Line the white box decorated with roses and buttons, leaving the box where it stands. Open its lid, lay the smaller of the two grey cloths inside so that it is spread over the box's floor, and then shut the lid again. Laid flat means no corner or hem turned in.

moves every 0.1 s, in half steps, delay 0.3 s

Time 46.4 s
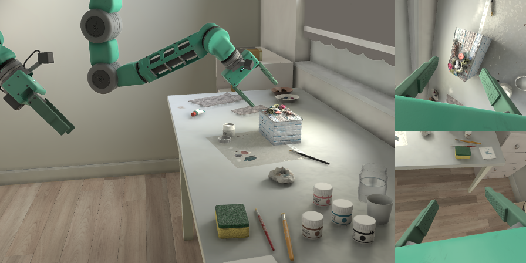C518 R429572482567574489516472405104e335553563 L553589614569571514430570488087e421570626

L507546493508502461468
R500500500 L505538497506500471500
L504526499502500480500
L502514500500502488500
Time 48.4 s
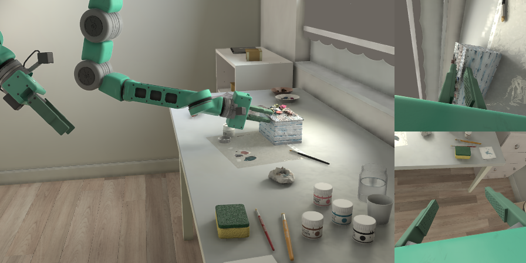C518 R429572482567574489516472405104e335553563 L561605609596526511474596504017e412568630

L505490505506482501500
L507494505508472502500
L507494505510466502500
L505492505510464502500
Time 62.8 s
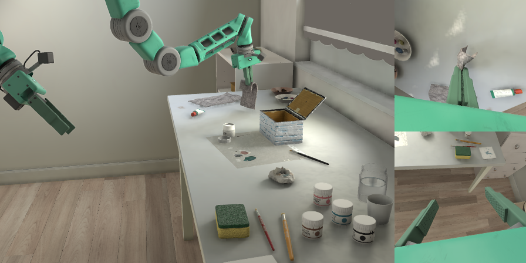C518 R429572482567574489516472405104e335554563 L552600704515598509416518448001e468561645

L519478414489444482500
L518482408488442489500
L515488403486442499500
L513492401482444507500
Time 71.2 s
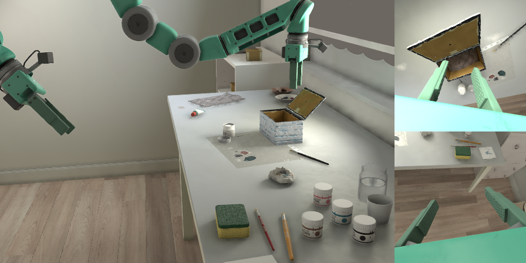C518 R429572482567574489516472405104e335554563 L579585618499600500451499413050e489551621

L534504490500560500500
L534504490500560500500
L532504490498556500500
L528506491498548498500
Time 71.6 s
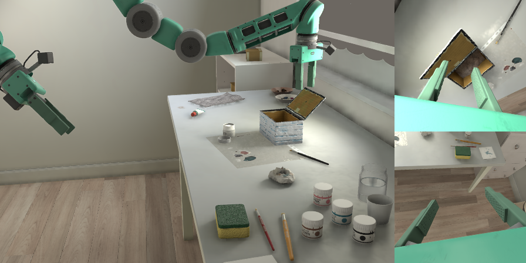C518 R429572482567574489516472405104e335554563 L587586616500600500419500441050e494546620

L519522496500534498500
L511540498500520500500
L504550499500508500500
L502552500
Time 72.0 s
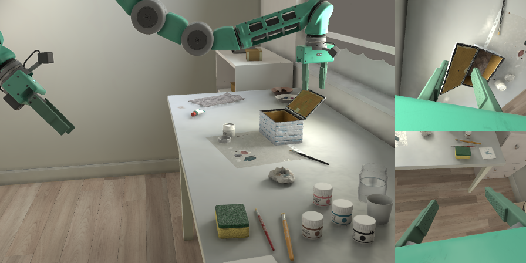C518 R429572482567574489516472405104e335554563 L593587615500600500403500475050e500541619

L500544500
L500534500
L500518500
hold
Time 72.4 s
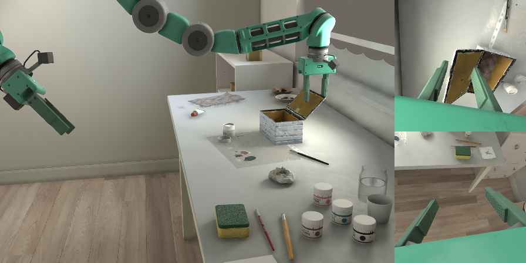C518 R429572482567574489516472405104e335554563 L594597615499600500402499481050e500541619

hold
L496492499500500500490
L488484498500502500478
L480480496
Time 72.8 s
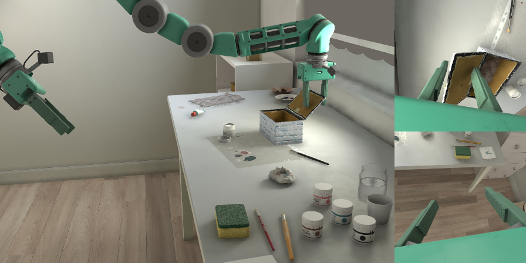C518 R429572482567574489516472405104e335554563 L594601614500600500402500480050e500542619

L474482495500500500469
L473484495
L473486495501500496462
L471490494502500492500
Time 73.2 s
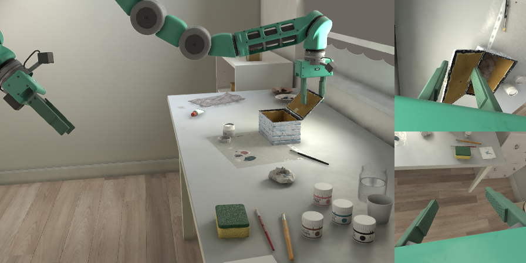C518 R429572482567574489516472405104e335554563 L591597614500600500402500481049e498544619

L471494494503500486500
L473498495504500478500
L476500495505500473500
L476504495506500467500
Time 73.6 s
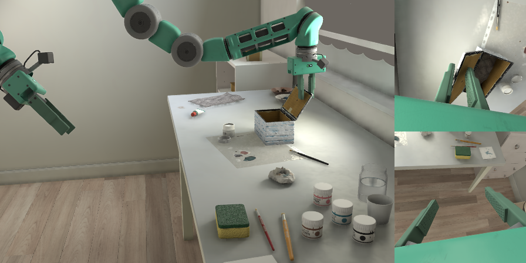C518 R429572482567574489516472405104e335554563 L586595613504600500402504481020e491550619

L479510494507500463500
L479510494508498461500
L488498498506498469500
hold
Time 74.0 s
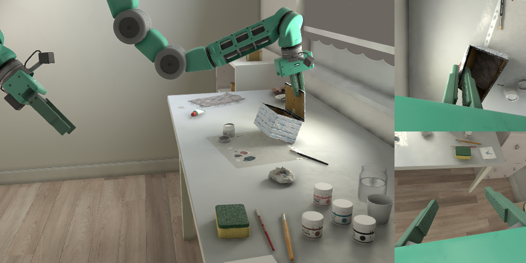C518 R429572482567574489516472405104e335554563 L581594612524597505405525482010e478559618

hold
L502498498
L500500500
L498500500501500496500
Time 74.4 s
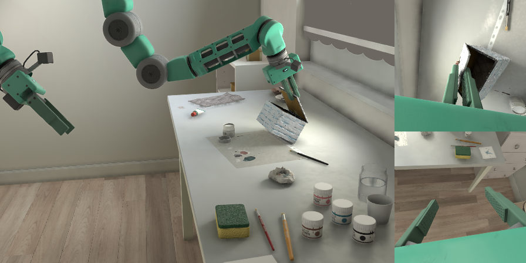C518 R429572482567574489516472405104e335554563 L578594612541591508411541482010e464566619

L498498500502500492503
L493500497503500482500
L486500497506500471514
L474504497507500463500
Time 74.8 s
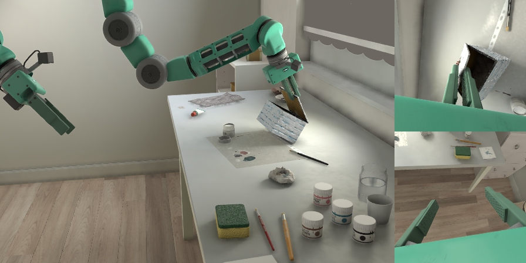C518 R429572482567574489516472405104e335554563 L579594612542590508412543482010e463566619

L468502498508500461520
L462506495507500465500
L458512494506500469500
L460518494505500476500
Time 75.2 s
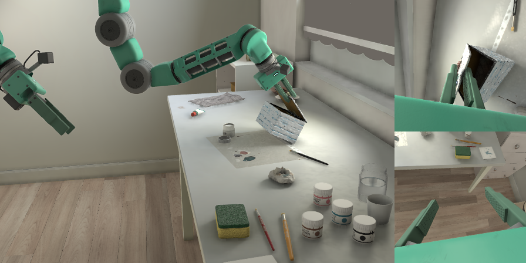C518 R429572482567574489516472405104e335554563 L575594611560579512422561484018e451570620

L470518496503500484500
L486510497
L496506499
hold
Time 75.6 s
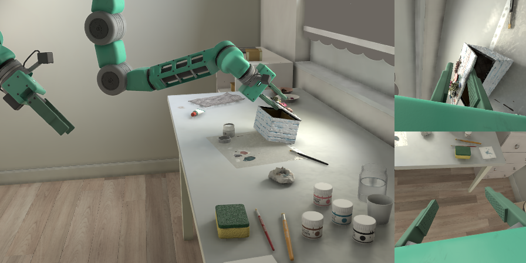C518 R429572482567574489516472405104e335554563 L567597610574566515435575487030e432571624

hold
hold
L496506499500502500503
L492510498500502500504
L486516499
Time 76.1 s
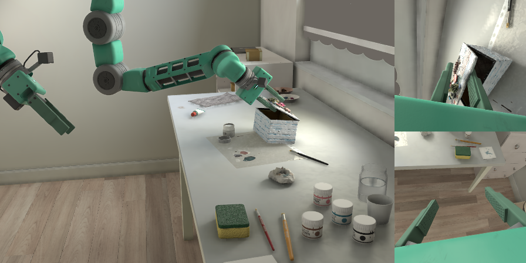C518 R429572482567574489516472405104e335554563 L566598610575564515437577487030e428571625

L484516497500500500506
L484518497500502500500
L486518497
L488516498
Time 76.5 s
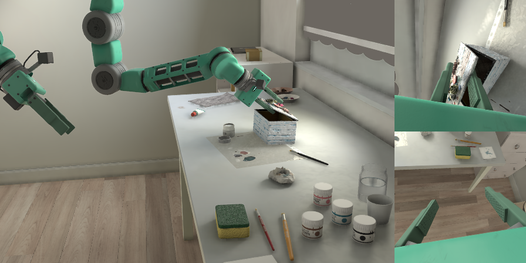C518 R429572482567574489516472405104e335554563 L564599609575564514437576488032e426571625

L492512498
L494510499
L494508499
L496508499
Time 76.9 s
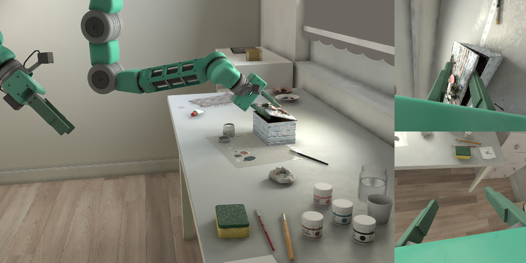C518 R429572482567574489516472405104e335554563 L562603609575564514437576488036e423570626

L496506499
L496508499
L494508499
L494508499
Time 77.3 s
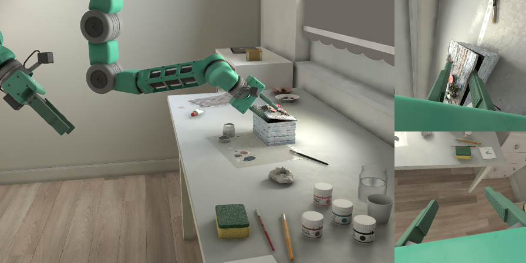C518 R429572482567574489516472405104e335554563 L561604609575564514437577488035e422570627

L496508499
hold
hold
hold
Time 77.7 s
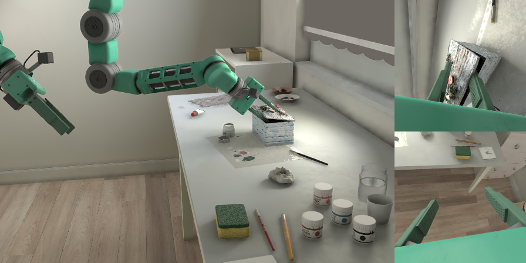C518 R429572482567574489516472405104e335554563 L560605608575564514437577488035e421570627

hold
L488504500
L478502498500500500506
L464494495499500504500
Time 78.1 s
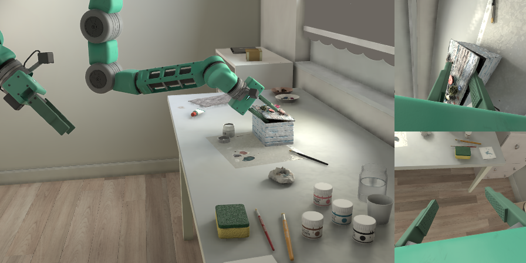C518 R429572482567574489516472405104e335554563 L560605608575564514437577489035e421570627

L454480493498500508526
L452458495497500516500
L452440495495500524540
L450426494494500529537
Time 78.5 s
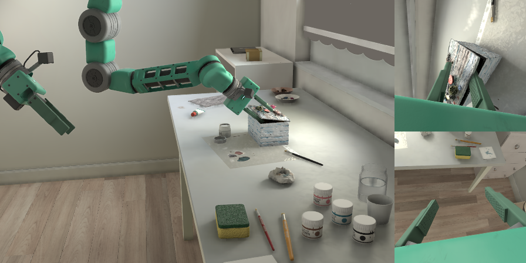C518 R429572482567574489516472405104e335554563 L555605608574566514435575488036e418569628

L450426494494500531540
L454434497495500527535
L462444497495500524531
L472458499497500518500
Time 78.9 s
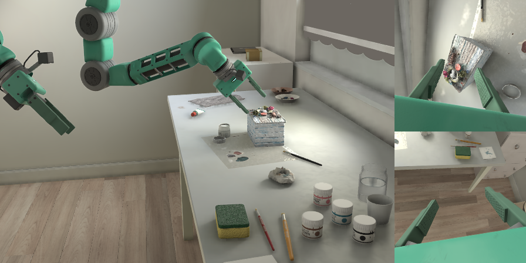C518 R429572482567574489516472405104e335554563 L544592607563577511424564486069e417568629

L482474499498500512500
L492488498
hold
hold
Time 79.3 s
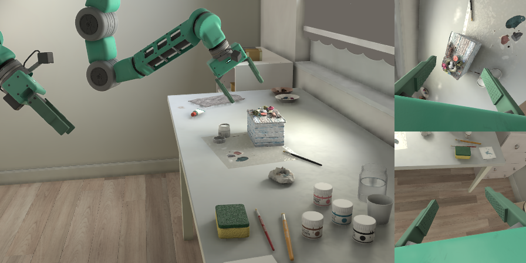C518 R429572482567574489516472405104e335554563 L537582606551586509416552485104e423568627

hold
L508508500500502508460
L521520498499504518460
L540538493498508532460
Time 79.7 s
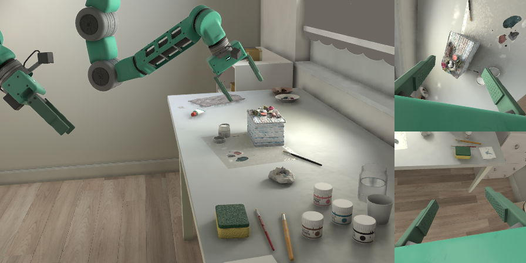C518 R429572482567574489516472405104e335554563 L537581606550586509415550484104e424568626

L555552490495510546500
L565562488494514554500
L567564489494514554460
L548566493494510542460
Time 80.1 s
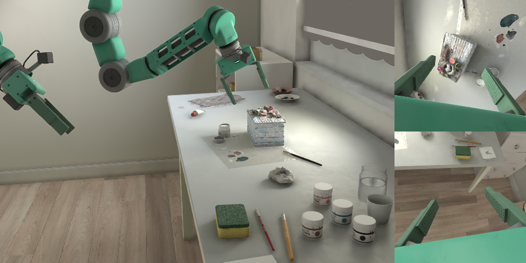C518 R429572482567574489516472405104e335554563 L542587605535593506407536487102e433569623

L527566495497506526500
L509558498498504512500
L500544498499502504500
L500522500
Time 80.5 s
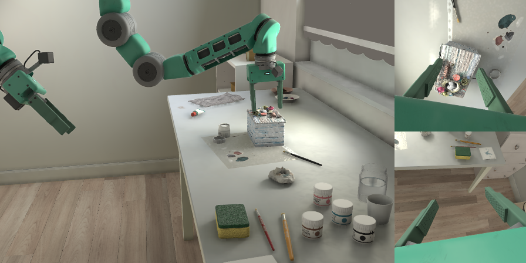C518 R429572482567573489516472405104e335554563 L554599603503600500400503494068e461564618

hold
hold
hold
hold
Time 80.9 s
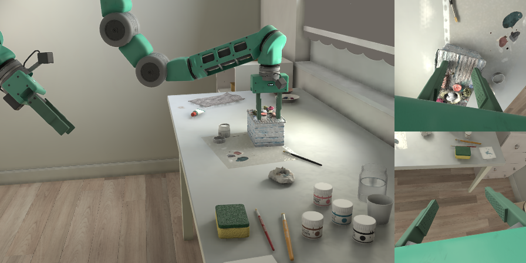C518 R429572482567574489516472405104e335554563 L554607603500600500400500496050e463564618

L500502502
L500504500
L500506500
L498506500
L500506500
L498502500
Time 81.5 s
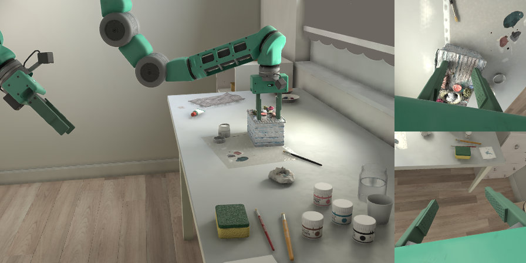C518 R429572482567574489516472405104e335554563 L554607603500600500400500495050e463565618

hold
hold
hold
hold
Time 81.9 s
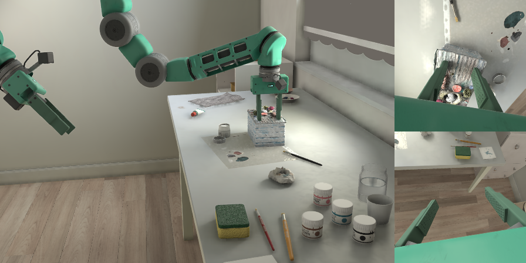C518 R429572482567574489516472405104e335554563 L555608603500600500400500495050e463565618

hold
L502500500
L508502502500498500500
L515502505500496500500
L521502506500494500500
L525502507500492500500
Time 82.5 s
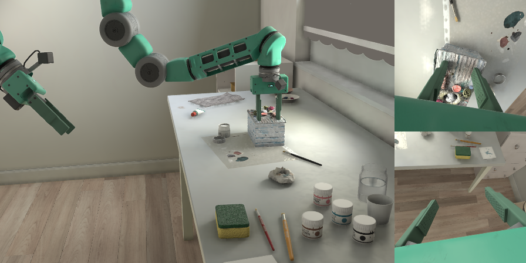C518 R429572482567574489516472405104e335554563 L554608603500600500400500495050e463565618

L525502507500492500500
L525502507500492500500
L525502507500494500500
L526502505500494500500
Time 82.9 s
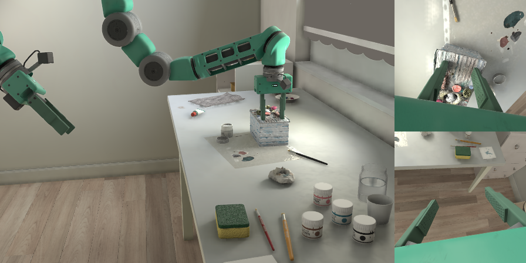C518 R429572482567574489516472405104e335554563 L558608604500600500400500492050e467563618

L526502505500492500500
L523502507500492500500
L521502506500494500500
L517502505500496500500
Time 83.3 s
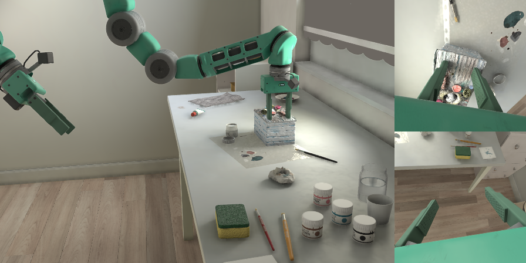C518 R429572482567574489516472405104e335554563 L564608606500600500401500487050e471562618

hold
hold
hold
hold
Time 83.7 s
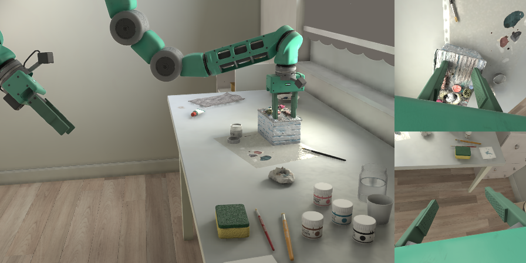C518 R429572482567574489516472405104e335554563 L568608606500600500402500483050e475560618

L496502499
L494502499500504500500
L488502498500508500500
L484502497500510500500
L484502497500508500500
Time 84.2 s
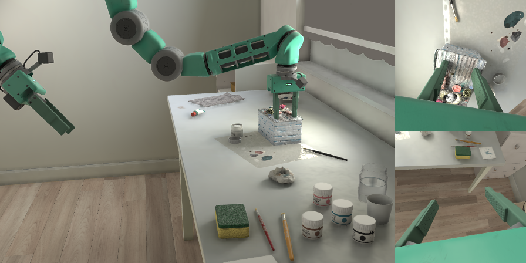C518 R429572482567574489516472405104e335554563 L568608607500600500402500482050e475560618

L488502500500508502500
hold
hold
L498502500500500500500
